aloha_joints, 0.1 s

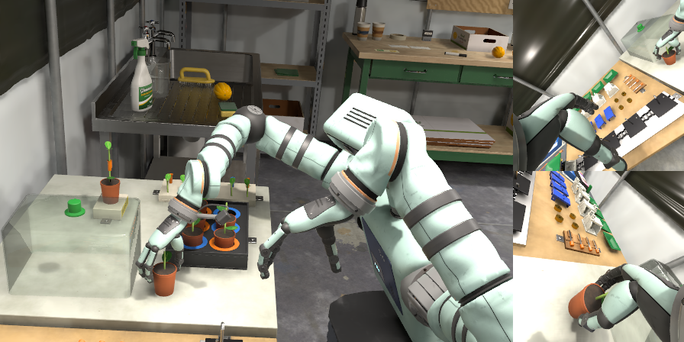R joints 124 58 -88 104 98 -64 65, 600 -36 48, 0 0 -100, 84 54 0, 50, tips 13 8 105, 18 71 106, 3 70 106. L joints 158 106 -79 119 154 -128 94, 410 304 277, 0 0 -100, -100 0 0, 81, tips 13 10 103, 18 -89 104, 3 -90 105. Torso joints 87. Base. Camera 584 955 704, -14 -91 -40, -99 13 7
[2.752, 1.847, -1.375, 2.075, 2.680, -2.234, 1.645, 1.00, 0.013, 0.010, 0.103, 0.018, -0.089, 0.104, 0.003, -0.090, 0.105, 2.159, 1.011, -1.541, 1.811, 1.718, -1.119, 1.135, 0.62, 0.013, 0.008, 0.105, 0.018, 0.071, 0.106, 0.003, 0.070, 0.106, 0.087, 0.000, 0.000, 0.000]

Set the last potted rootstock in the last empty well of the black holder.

[2.752, 1.847, -1.375, 2.075, 2.681, -2.234, 1.646, 1.00, 0.013, 0.010, 0.103, 0.018, -0.089, 0.104, 0.003, -0.090, 0.105, 2.159, 1.011, -1.541, 1.811, 1.718, -1.119, 1.135, 0.53, 0.013, 0.012, 0.105, 0.018, 0.067, 0.106, 0.003, 0.065, 0.106, 0.087, 0.000, 0.000, 0.000]
